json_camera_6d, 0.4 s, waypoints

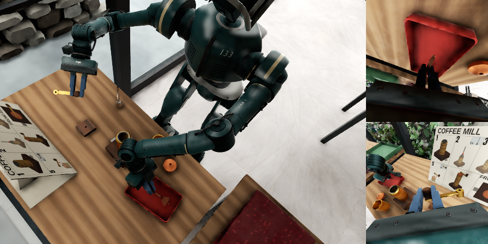R -375 -102 866, -13 99 5, -98 -12 -15, 20. L -121 255 921, 27 78 56, 53 -61 59, 7. Base. Camera 1754, 17 -50 -85
{"right": {"position": [-0.375, -0.102, 0.866], "rotation": [0.138, 0.068, -0.988, -0.983, -0.117, -0.145], "gripper": 0.020}, "left": {"position": [-0.121, 0.255, 0.921], "rotation": [-0.804, -0.133, 0.580, 0.527, -0.610, 0.592], "gripper": 0.007}, "base": [0.000, 0.000, 0.000]}

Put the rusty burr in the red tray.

{"right": {"position": [-0.375, -0.102, 0.866], "rotation": [0.138, 0.068, -0.988, -0.983, -0.117, -0.145], "gripper": 0.000}, "left": {"position": [-0.121, 0.258, 0.929], "rotation": [-0.804, -0.131, 0.581, 0.527, -0.609, 0.592], "gripper": 0.001}, "base": [0.000, 0.000, 0.000]}
